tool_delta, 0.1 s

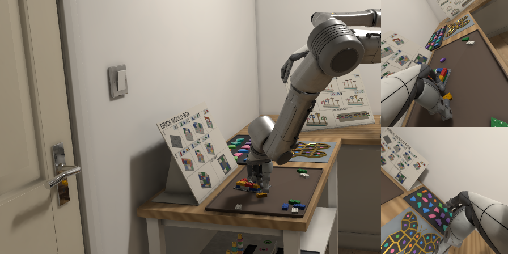R 427 231 2014, 0 100 0, -97 0 23, 104, tips 9 -10 133, 25 112 135, 7 113 135, -11 113 131. L 191 503 1476, 0 100 0, 12 0 -99, 11, tips 17 -32 122, 18 -70 123, 7 -47 80, -11 -44 72. Camera 528, -1 19 98, 100 6 0

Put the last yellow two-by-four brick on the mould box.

R500500500500500500500 L501500510500500500499t499499500i500500500m500500500r500500500
